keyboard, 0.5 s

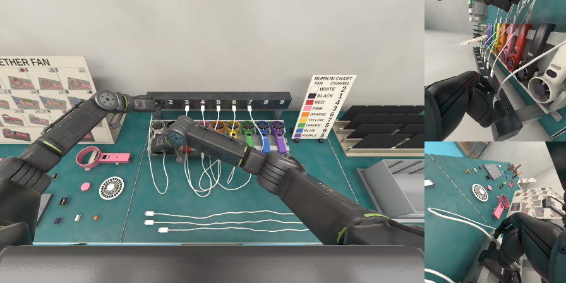R -184 576 333, 0 98 21, -100 0 1, 3, tips 16 28 90, 16 47 91, 6 38 53, -9 37 47, -19 35 43. L -249 517 516, 0 73 68, -100 0 0, 6, tips 15 -26 90, 15 -50 92, 5 -38 52, -8 -36 47, -18 -35 43. Base. Head 0 56. Camera 695, 0 83 56, 100 0 0

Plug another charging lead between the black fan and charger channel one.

R> f44 w3 k1 q1 j1 x2 L> a1 f31 w11 k3 e3 j1 x6
